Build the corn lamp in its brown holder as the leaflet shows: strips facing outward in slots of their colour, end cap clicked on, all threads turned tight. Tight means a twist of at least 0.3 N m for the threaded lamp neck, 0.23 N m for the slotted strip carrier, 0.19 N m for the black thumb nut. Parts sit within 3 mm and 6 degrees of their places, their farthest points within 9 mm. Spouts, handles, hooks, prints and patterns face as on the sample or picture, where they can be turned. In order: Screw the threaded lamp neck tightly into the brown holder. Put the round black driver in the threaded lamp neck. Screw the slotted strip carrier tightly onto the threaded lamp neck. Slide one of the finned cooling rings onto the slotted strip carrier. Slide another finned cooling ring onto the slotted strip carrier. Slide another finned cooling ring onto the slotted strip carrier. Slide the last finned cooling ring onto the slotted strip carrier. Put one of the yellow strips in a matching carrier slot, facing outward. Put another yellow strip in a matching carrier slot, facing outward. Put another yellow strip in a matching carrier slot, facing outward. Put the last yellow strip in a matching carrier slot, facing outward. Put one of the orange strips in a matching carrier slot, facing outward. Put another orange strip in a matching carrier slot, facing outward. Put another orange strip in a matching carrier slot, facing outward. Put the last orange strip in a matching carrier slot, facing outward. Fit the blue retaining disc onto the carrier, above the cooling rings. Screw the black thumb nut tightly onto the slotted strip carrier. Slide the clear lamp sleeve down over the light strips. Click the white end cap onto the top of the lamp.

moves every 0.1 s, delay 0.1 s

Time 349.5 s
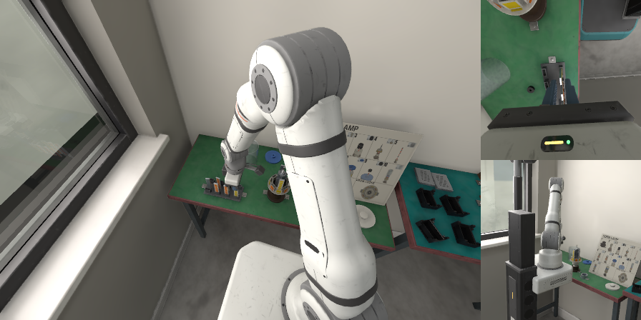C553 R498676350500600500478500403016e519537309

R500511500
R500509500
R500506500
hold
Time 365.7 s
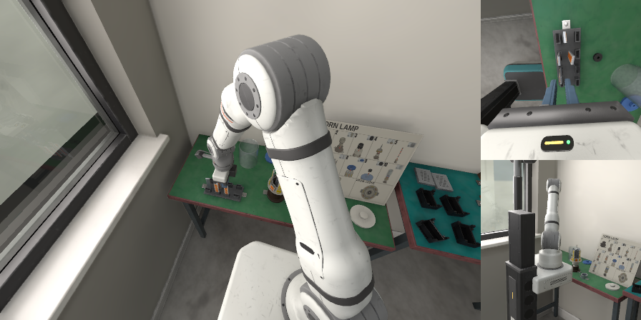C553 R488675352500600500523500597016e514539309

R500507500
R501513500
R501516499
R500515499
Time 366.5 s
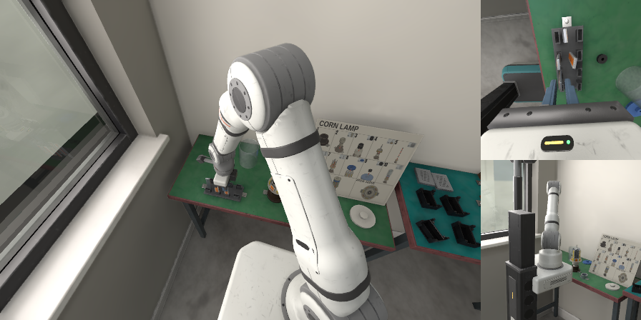C553 R488682352500600500523500597016e512542312

hold
R500500500
hold
hold
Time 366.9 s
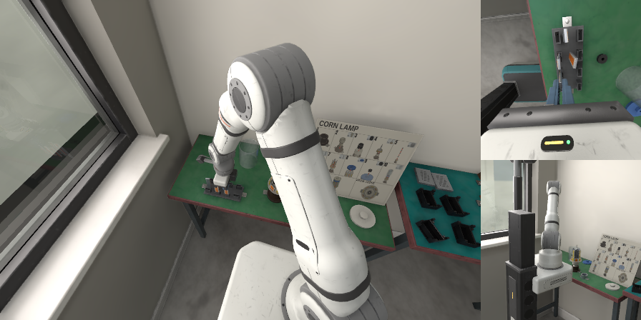C553 R488682352500600499523500597005e512542312

hold
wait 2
R500488500
R501473500
R505458499500497500500
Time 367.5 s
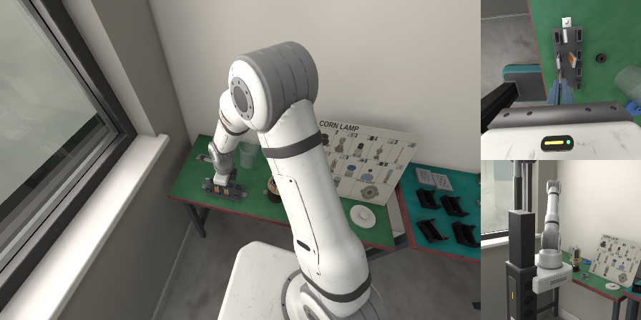C553 R488679352500600499523501597004e513542311

R511451499500494500500
R521450498500488500500
R530454497500483499500
R539460496500480499500
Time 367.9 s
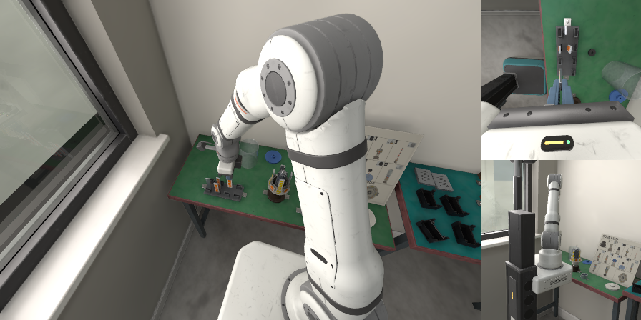C553 R494659352500600500511500599004e522531301

R543464497500479499500
R547468496500479500500
R549471496500479500500
R550473496500480499500
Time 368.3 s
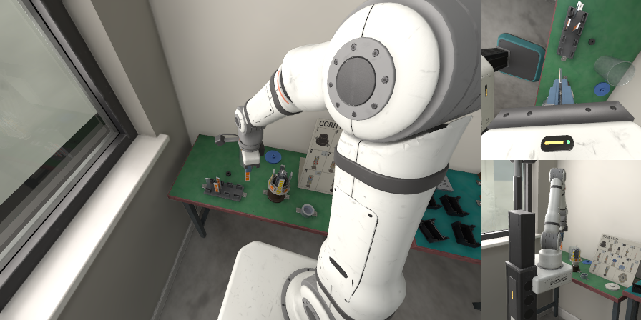C553 R512645350500600500482500598004e534523289

R551475496500480499500
R552478496500479499500
R552481496500480499500
R547486496500485499500
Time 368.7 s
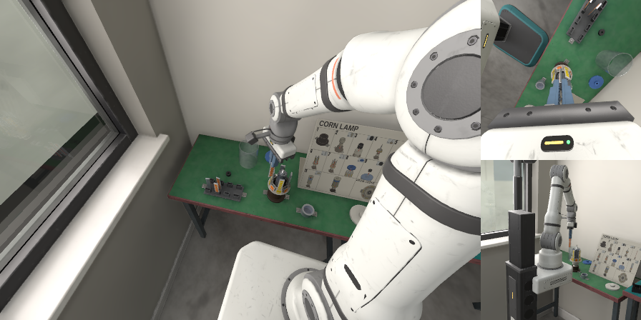C553 R533635348500600500454500589004e544518278

R540493497500491499500
R525507498500495499500
R512521500
R503536500
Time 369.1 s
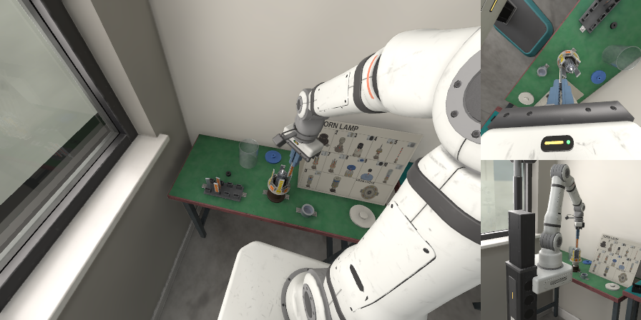C553 R546635347500600500444500583004e548517274

R501545500
R500541500
R500529500
R500514499
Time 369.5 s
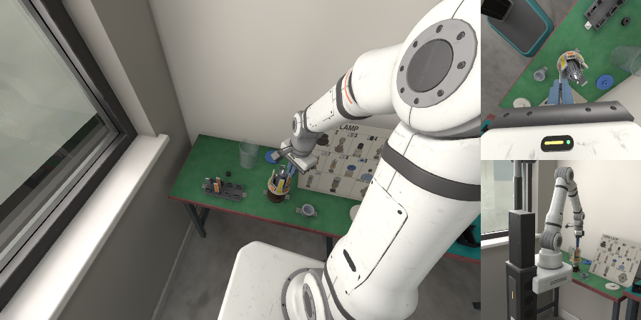C553 R547651347501600500444501583004e548520286

hold
hold
hold
R499502501
R499504501
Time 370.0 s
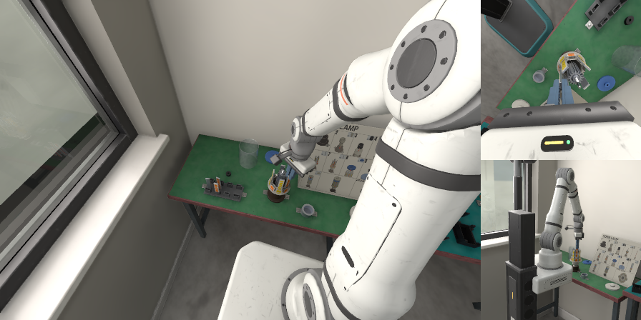C553 R547653347501600500444500583004e548521289

R499509501
R500513500
R500516500
R500514500
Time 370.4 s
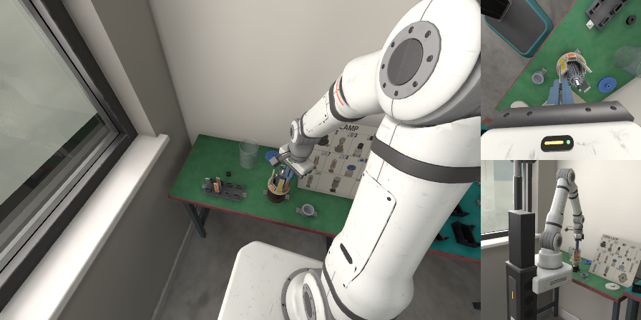C553 R547656347501600500444500583004e547523292

R500508499
R500503499
hold
hold
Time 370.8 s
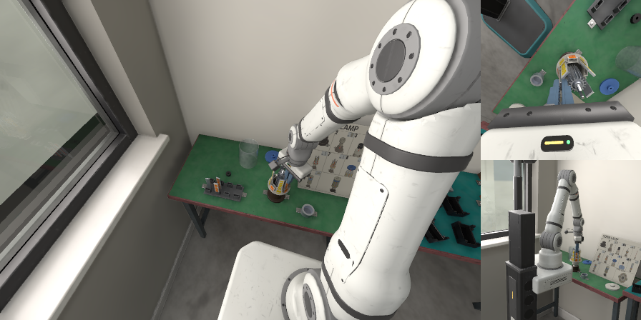C553 R547660347501600500444500583004e547524296

hold
R500500500500500500510
R500500500500500500506
hold
hold
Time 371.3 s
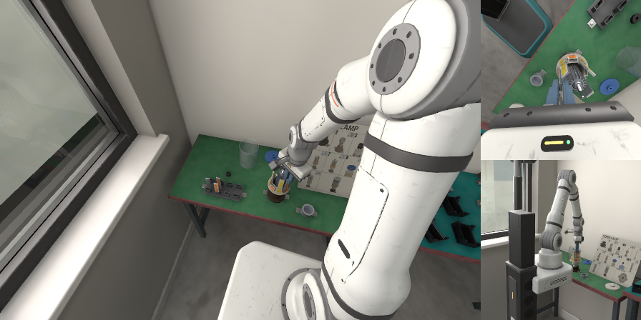C553 R547660347501600500444500583012e547524296

hold
hold
hold
hold
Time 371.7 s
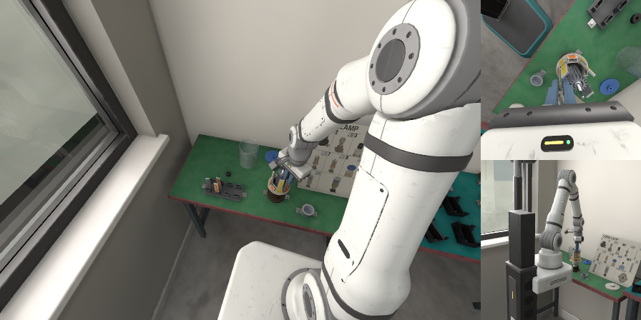C553 R547660347501600500444500583010e547524296

R500486500500500500506
R500472500
R500459500
R499455501
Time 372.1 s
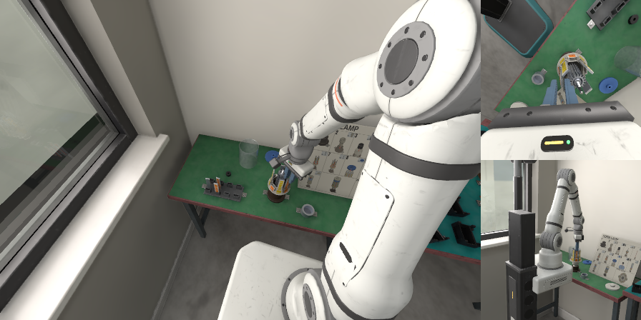C553 R547655347501600500444500583016e547522291

R495463502
R488477502499501500500
R471492505499505500500
R456502508499509500500
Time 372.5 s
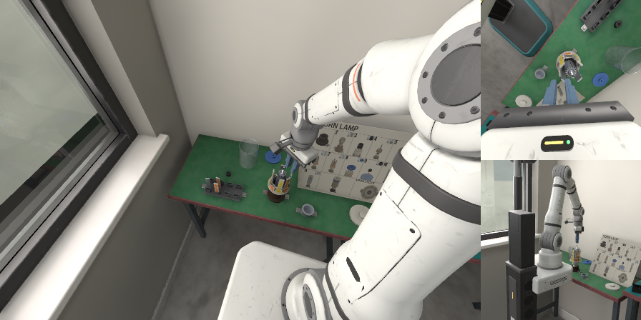C553 R544641348501600500444500583016e547519280

R446509509500513501500
R443513509500515501500
R443515510500517501500
R443516510500517500500
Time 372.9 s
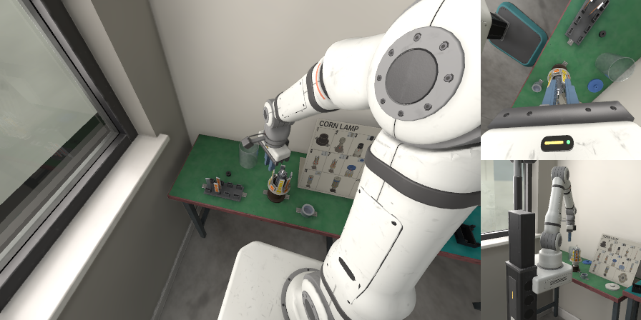C553 R525643351501600500458501591016e540521286

R443517510500517501500
R444519510500517501500
R445521510500518501500
R445523509500518501500
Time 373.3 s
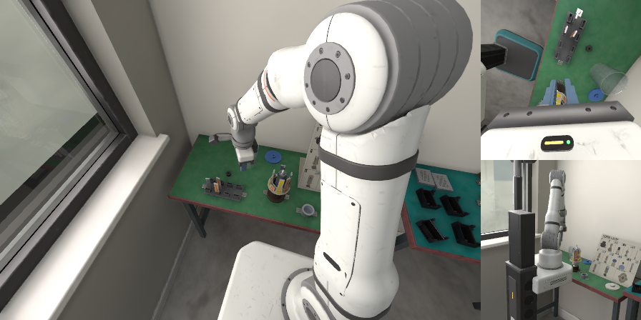C553 R502650355501600499481501598016e529526295

R447525509500517501500
R449528509500517501500
R454534508500515501500
R461537506500512500500
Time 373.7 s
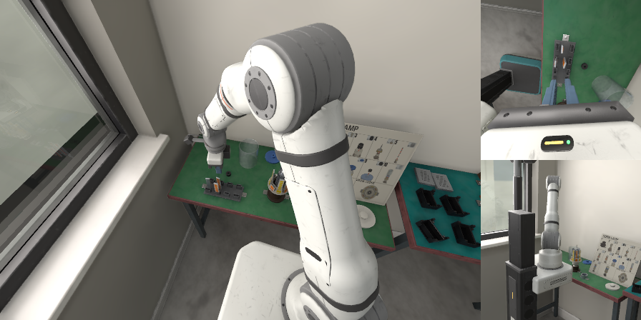C553 R480660359500600499505501600016e515535304

R475534504500507500500
R488527502501504501500
R497516501
hold
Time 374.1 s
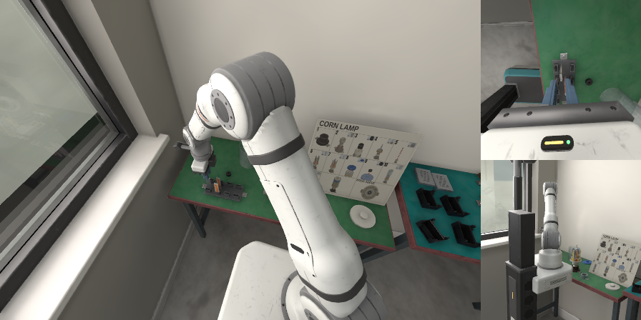C553 R469673360501600499518501598016e506545311

hold
hold
hold
R500504499500499500500
R500508499500498500500
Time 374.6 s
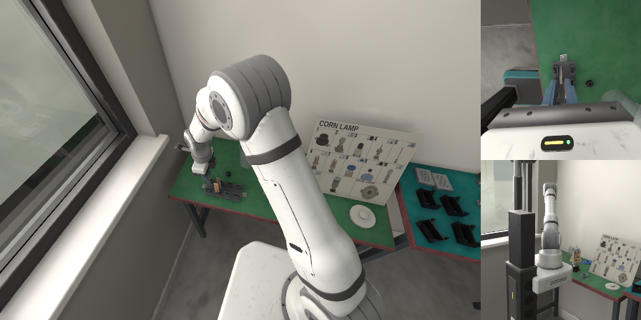C553 R469675361500600500518500598016e505546312

R500511499
R500512500
R500511500
R500510500
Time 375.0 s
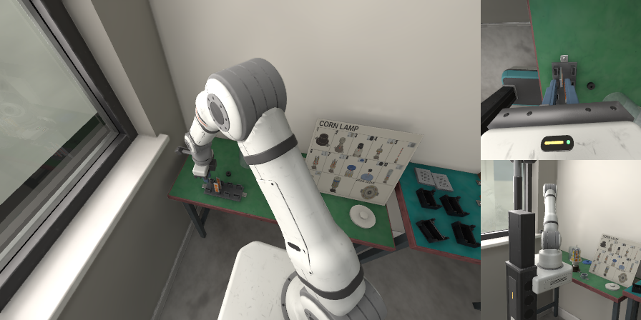C553 R469679360500600500516500599016e504548313

hold
R501502500
hold
R500500500500500500484
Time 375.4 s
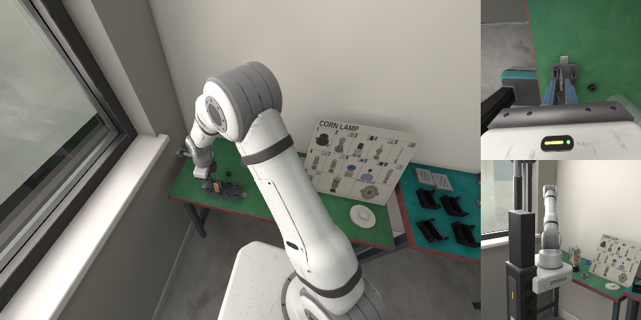C553 R469682360500600500516500599016e503550315

hold
hold
hold
hold
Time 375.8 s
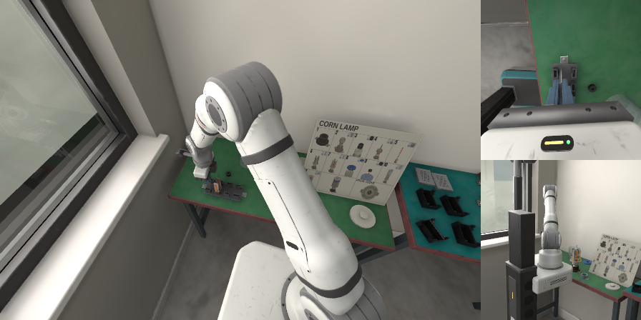C553 R469682361500600500516500599004e503550315

hold
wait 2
R500487500
R500472500
R501456500
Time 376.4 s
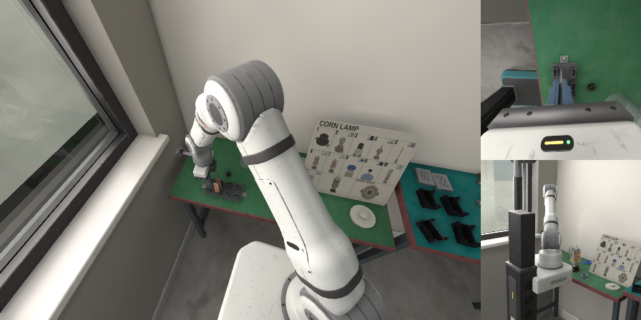C553 R469678360500600500516500599004e503549314

R503449500500501500500
R511446503499505500500
R522449505499509499500
R534456506500513499500
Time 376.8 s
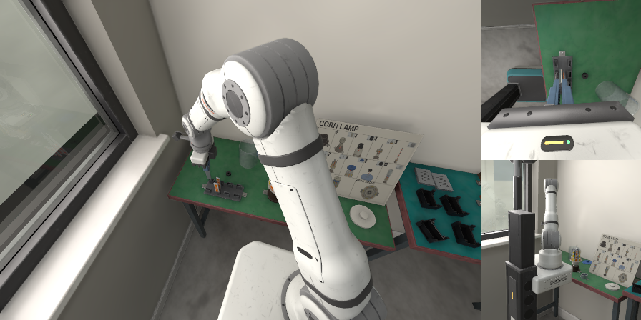C553 R472658361500600499521501598004e510539306

R542463506500515500500
R547469505500516500500
R551474505500516500500
R553478503500517499500
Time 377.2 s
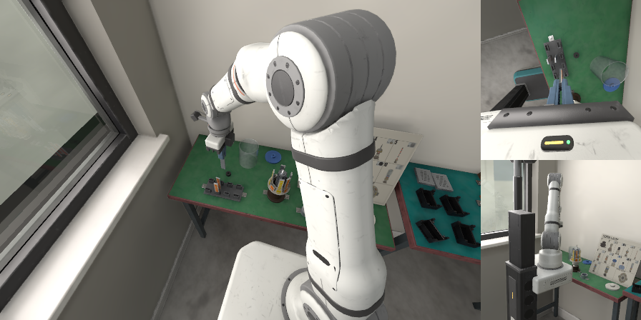C553 R489644364499600500541501591004e523530299

R554481502500517499500
R555484500500516499500
R556486499500516499500
R556488496500517499500
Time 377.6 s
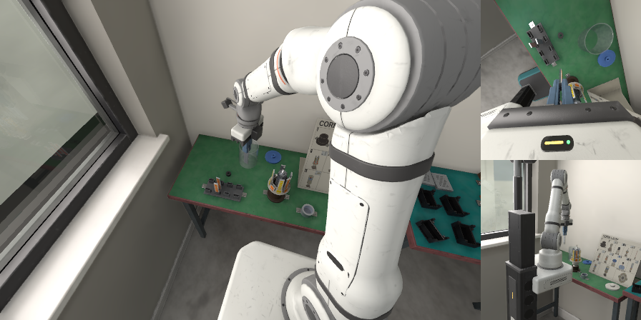C553 R511636364500600500561500580004e534524293

R556489495500517499500
R556491493500516500500
R555494492500515500500
R550497491500511499500
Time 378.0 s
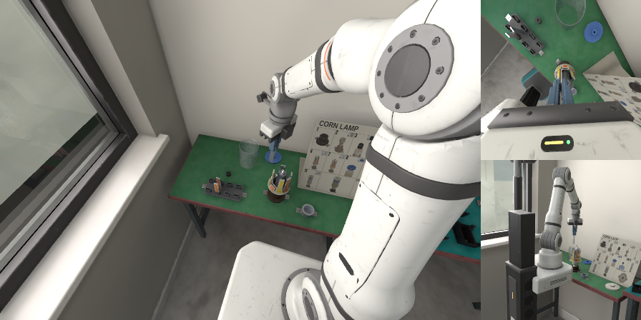C553 R534632362499600500577501563004e543521287

R542503490500507499500
R527512493
R513523497
R503536500
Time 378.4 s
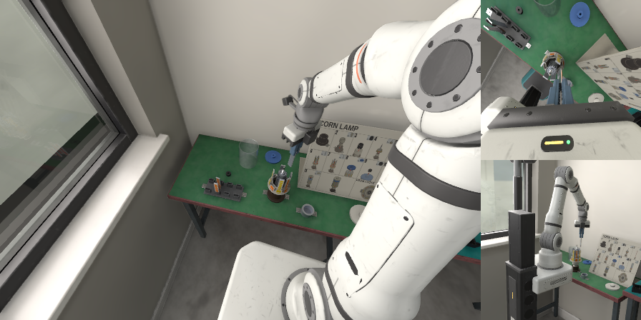C553 R549635359500600500583500556004e548520284

R500545500
R500540499
R500529499
R499515500
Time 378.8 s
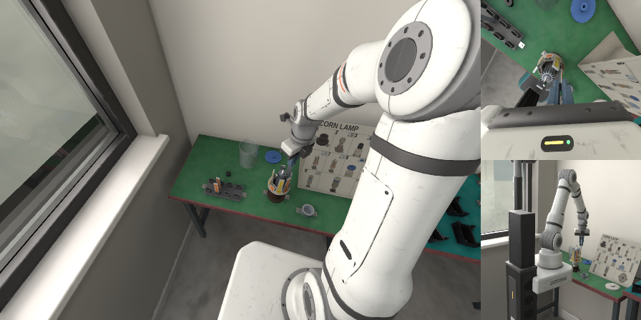C553 R549651358500600500583500556004e548524294

hold
hold
hold
hold
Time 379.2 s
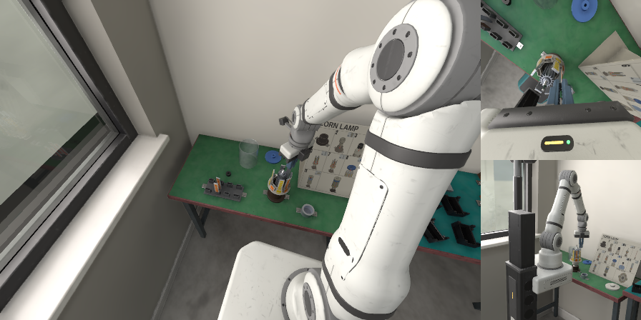C553 R549653358500600500583500556004e548525297

R501501500
R501504500
R500509500
R500514500
R500515500
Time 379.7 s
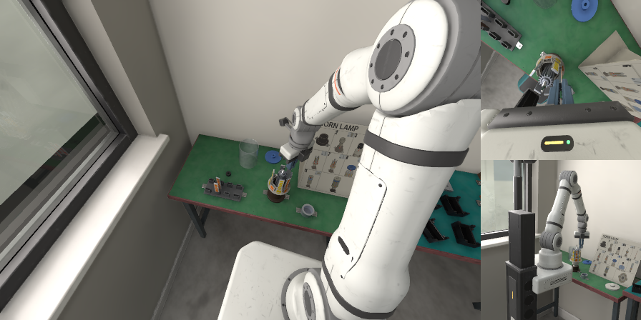C553 R549655358500600500583500556004e548525298

R500514500
R500508499
hold
hold
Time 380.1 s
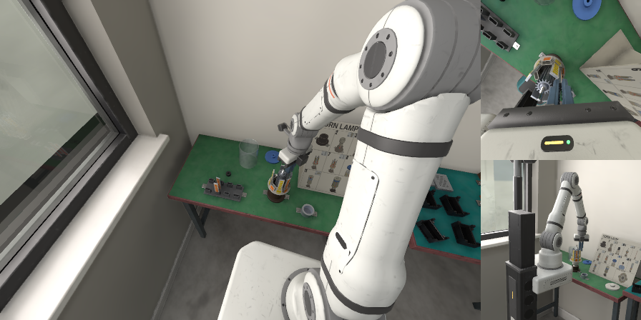C553 R549660358500600500583500556004e548528302

hold
R500500500
hold
R500500500500500500510
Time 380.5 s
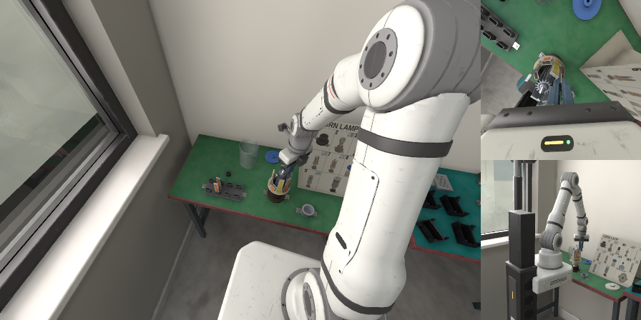C553 R549660358500600500583500556004e549527302

R500500500500500500506
hold
hold
hold
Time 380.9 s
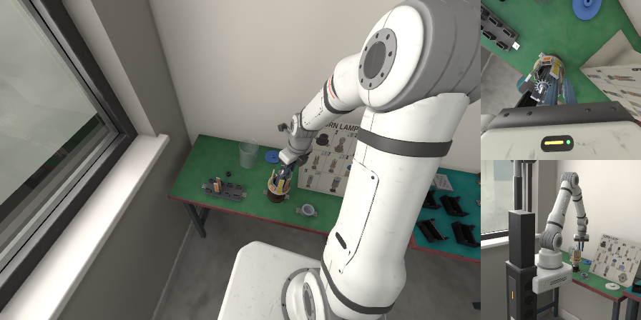C553 R549661358500600500583500556010e548528302

hold
hold
hold
hold
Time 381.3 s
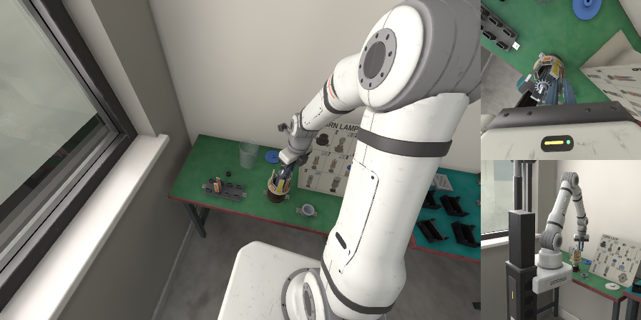C553 R549661358500600500583500556010e548528302

hold
hold
R500487500500500500506
R500474500
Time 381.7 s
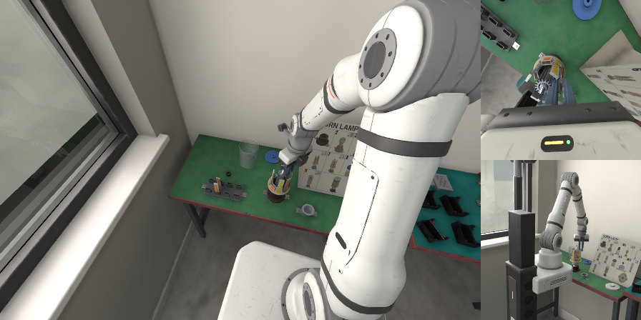C553 R549661358500600500583500556010e548528302

R500461500
R500457500
R498463500
R493474500
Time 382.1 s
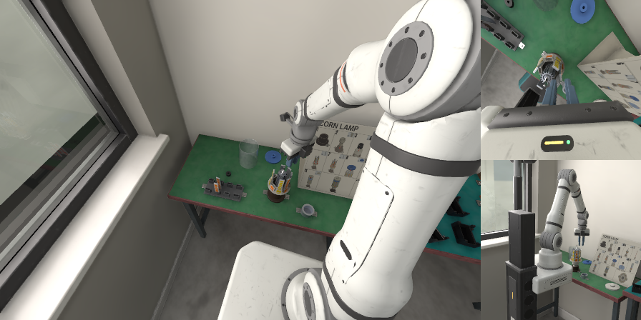C553 R549647358500600500583500556016e548523292

R478488501499498500500
R462499502500495500500
R451508502500492500500
R448512502500489500500
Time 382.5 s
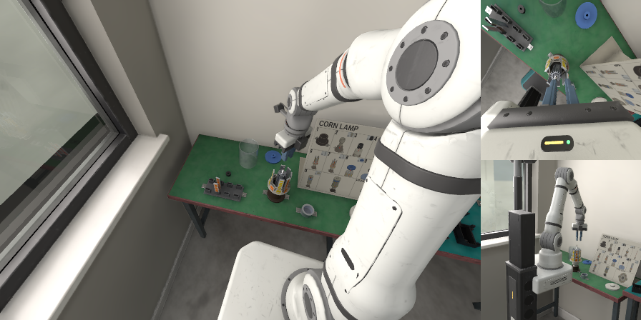C553 R541640359500600500581500559016e546521288

R447515502500487500500
R447517503500487500500
R447518502500488500500
R448519502500488501500
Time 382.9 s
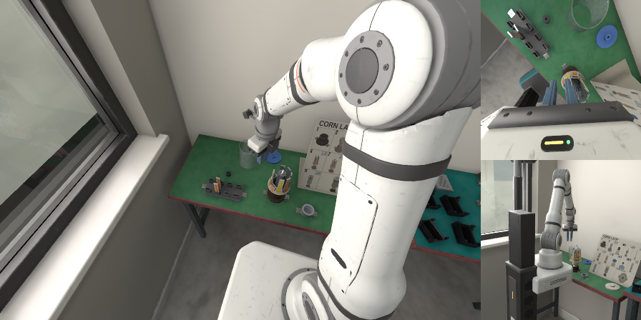C553 R520646360501600500570499571016e537524294

R449521502500487501500
R450523502500487501500
R451527502500487500500
R454529502500488500500
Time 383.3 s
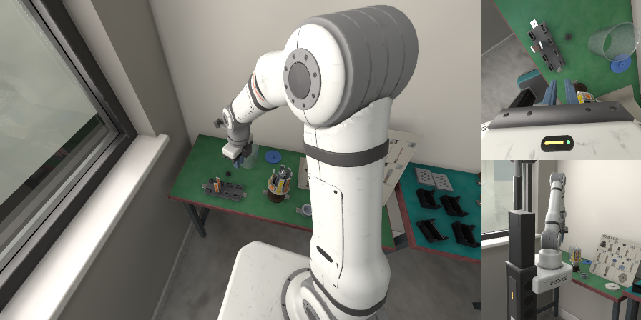C553 R499655360501600500556500583016e526530301

R460534502500489501500
R467536501500491501500
R480533501
R491525500500498500500
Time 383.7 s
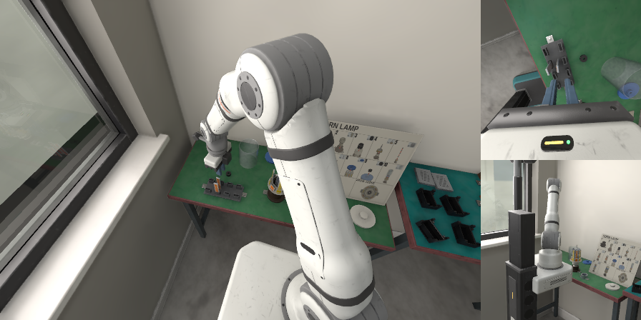C553 R482668361501600500543500590016e514539309

R498513500
hold
hold
hold
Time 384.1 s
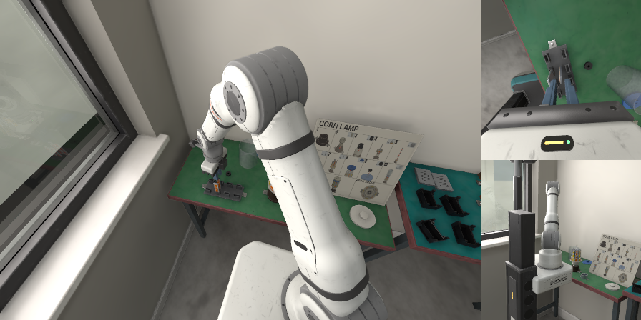C553 R479675361501600500541500591016e510543312

hold
R500507500
R500514500
R500518500
R500515500
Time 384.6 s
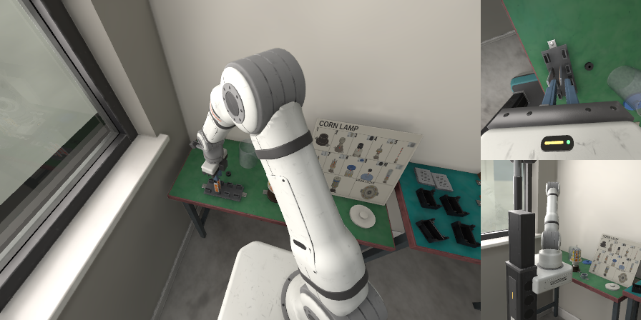C553 R479677361501600500541500591016e509545314

R501509500
hold
R500500500
R500500499500500500484
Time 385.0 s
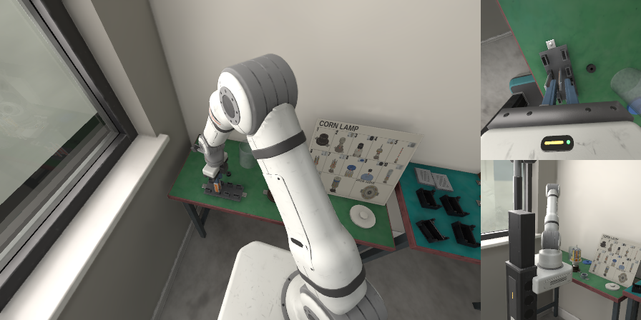C553 R480682361501600500541500591016e508547316

hold
hold
hold
hold
